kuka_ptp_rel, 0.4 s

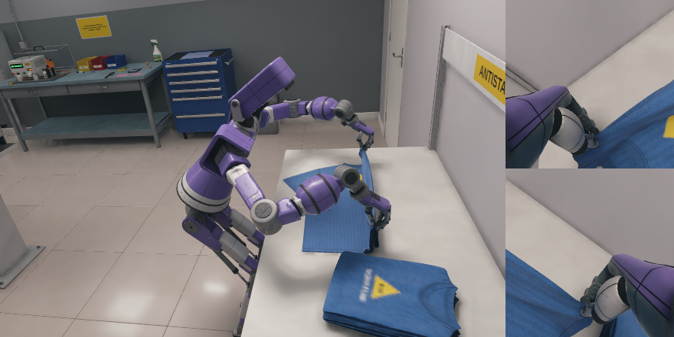R joints 84 55 -41 97 -127 77 -151, 602 -310 119, 0 0 -100, 100 0 0, 0, tips 16 36 125, 21 51 126, 6 50 125, -13 47 121. L joints 102 61 -67 97 60 -67 37, 603 298 119, -1 0 -100, -100 0 1, 0, tips 15 -37 125, 21 -51 126, 5 -51 126, -12 -47 122. Torso joints 366. Base. Camera 466 -1424 939, -22 86 -46, 98 18 -11

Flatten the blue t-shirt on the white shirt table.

R: PTP_REL {A1 1.44, A2 -6.28, A3 -2.52, A4 -11.59, A5 -2.78, A6 -5.18, A7 -4.66}
L: PTP_REL {A1 -0.18, A2 -6.52, A3 -2.85, A4 -12.13, A5 -0.22, A6 5.65, A7 -4.79}
